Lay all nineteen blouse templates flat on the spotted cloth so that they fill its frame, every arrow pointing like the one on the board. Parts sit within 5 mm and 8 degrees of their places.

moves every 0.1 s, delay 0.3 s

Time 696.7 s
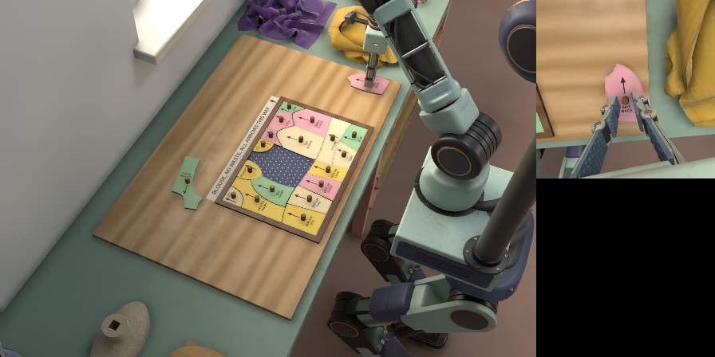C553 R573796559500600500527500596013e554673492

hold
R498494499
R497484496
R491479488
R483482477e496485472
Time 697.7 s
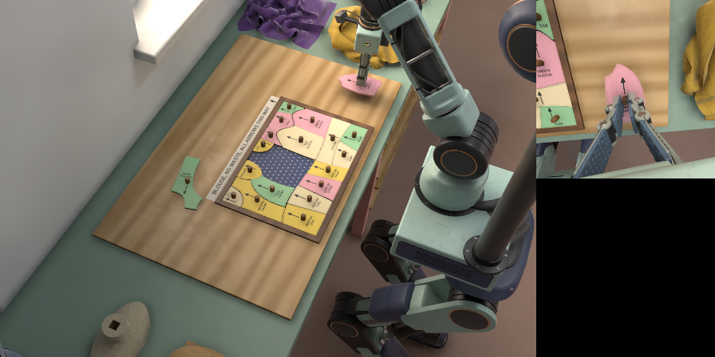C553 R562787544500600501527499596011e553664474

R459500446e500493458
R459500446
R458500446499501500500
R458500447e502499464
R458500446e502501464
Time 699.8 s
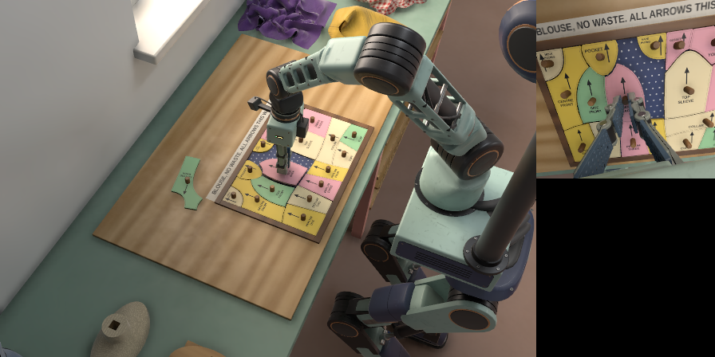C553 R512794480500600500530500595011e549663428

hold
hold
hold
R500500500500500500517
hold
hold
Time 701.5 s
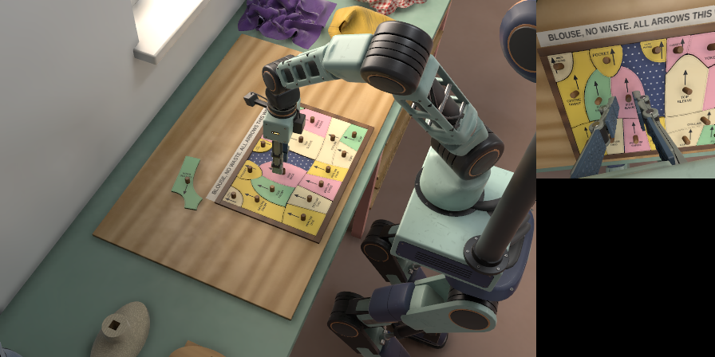C553 R507788479500600500530500595028e549663426

R434500491e468533499
R434501492500499501500e469535502
R441503493500498501500e472533507
R451505494
R466508496
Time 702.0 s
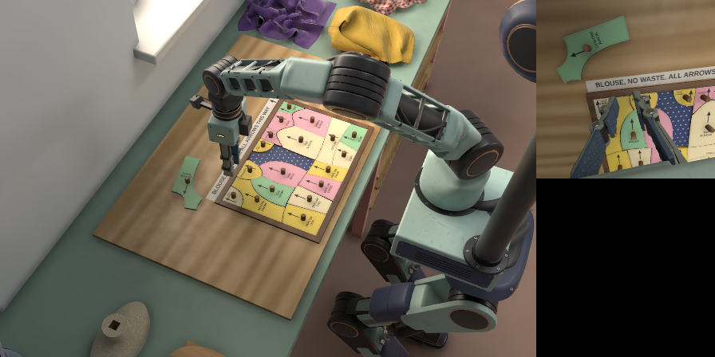C553 R474787475501600500528499596028e532680425

R480510498
R491508500
R497504500
hold
hold
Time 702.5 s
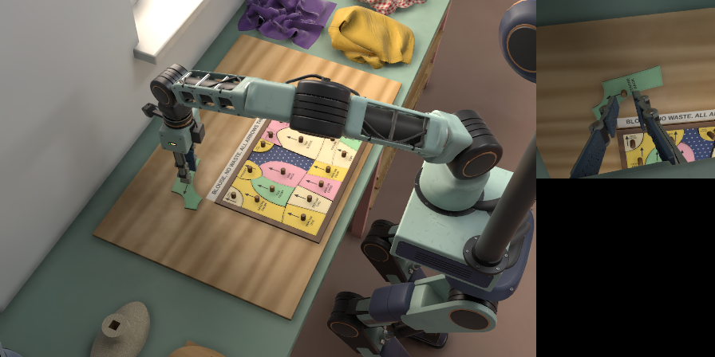C553 R455791472501600500527500596028e524692429

hold
R500505500
R500511500
R500511501
R500506501
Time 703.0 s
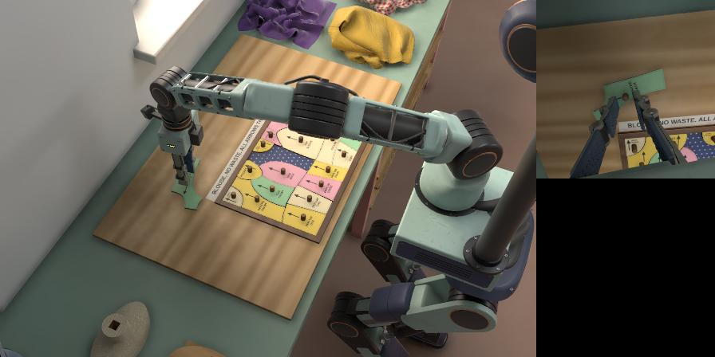C553 R454792472500600500527500596028e524692429

R500502500
hold
hold
hold
R500500500500500500472
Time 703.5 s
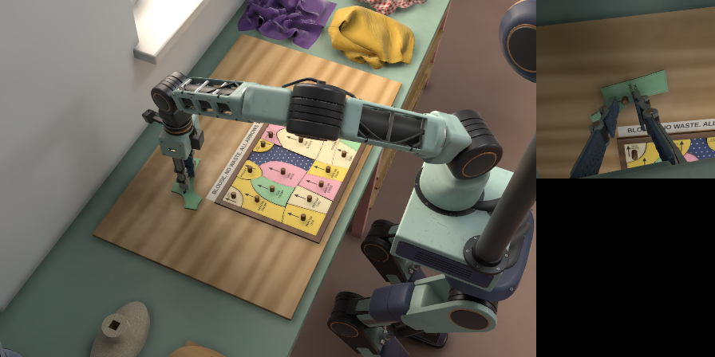C553 R454796473500600500527500596028e523693429

hold
hold
hold
hold
hold
R502494500500502500500
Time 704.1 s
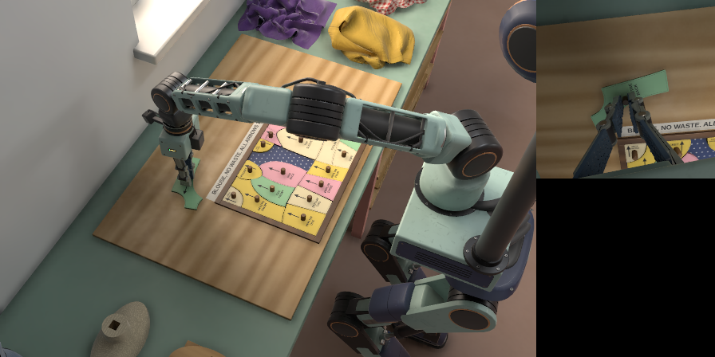C553 R454796473500600500527500596011e523693429

R506484502500505500500
R516479506500514500500e510486493
R531481511500528500500e514482488
R544488514500540500500e517480486
R553494518500548499500e517482486
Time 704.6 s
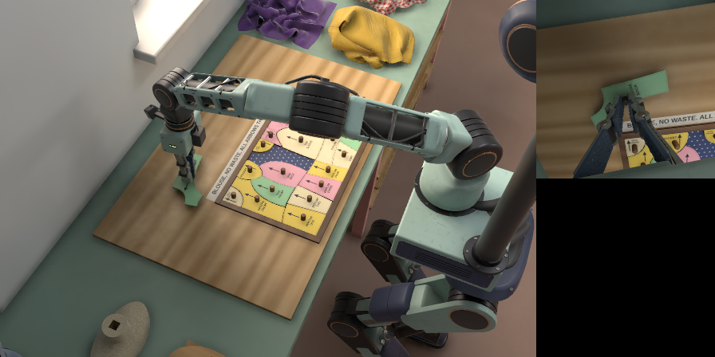C553 R458790474500600500537500593011e525689428

R558499520500553499500e514486487
R559500520500554499500e512490488
R561500521500555499500e510493489
R559500521500554499500e507496492
R552502518500547499500e503500495
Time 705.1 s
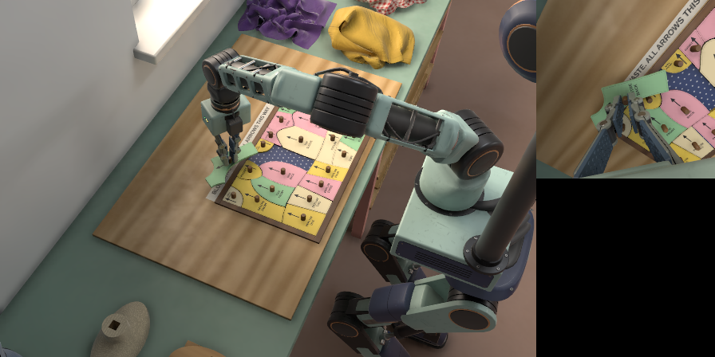C553 R486787483500600500596500528011e534680420

R539506513500535499500
R525509509500523498500
R511512505500510498500
R503512501501503499500
R500508500501500500500
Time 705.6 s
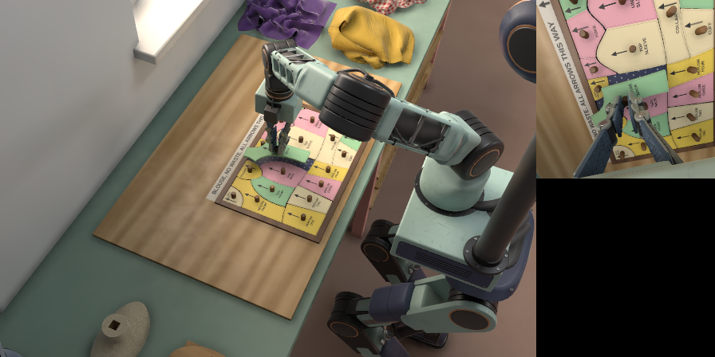C553 R511789492500600499589500454011e536679418

R500505499
R500503500
hold
hold
R499501500
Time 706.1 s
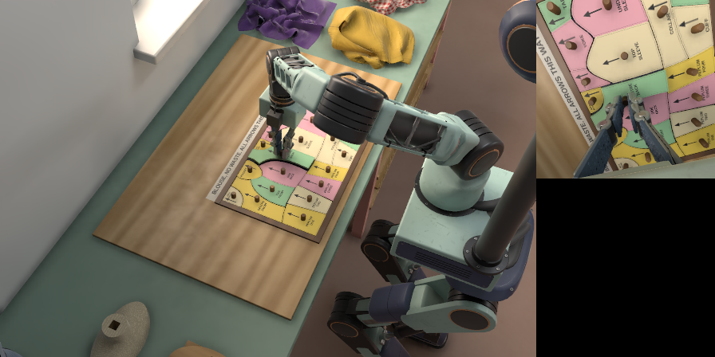C553 R512794492501600500588499452011e534681419

R499502500
R500504501
R500505500
R500504500
R500502500
hold
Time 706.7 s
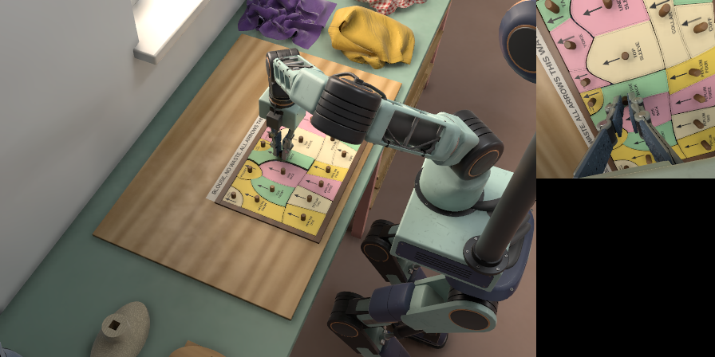C553 R512795492501600500588499452011e533681419

hold
hold
R500500500500500500517
hold
hold
hold
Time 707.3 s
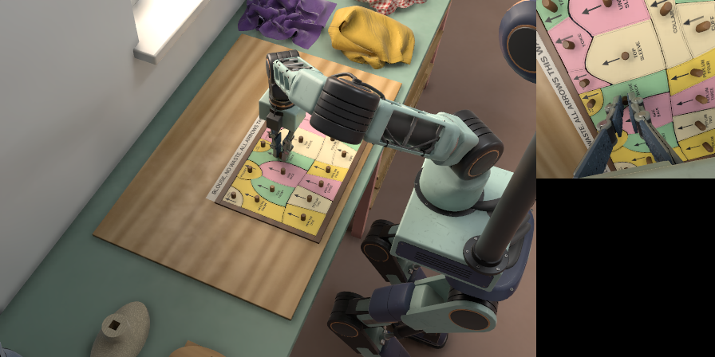C553 R511796492501600500588499452014e533682420

R500494500
R500485500
R500474505e507492498
R500463514e507490502
R500456522e508486510
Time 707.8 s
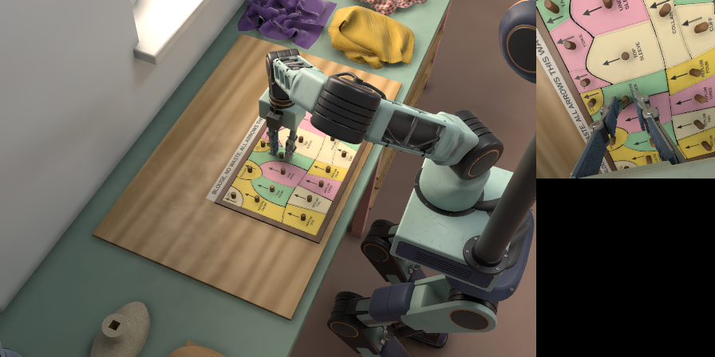C553 R511793492501600500588499452028e535680419

R501452530e506486518
R502452535e503488522
R502454535e501490524
R501464529
R501476521
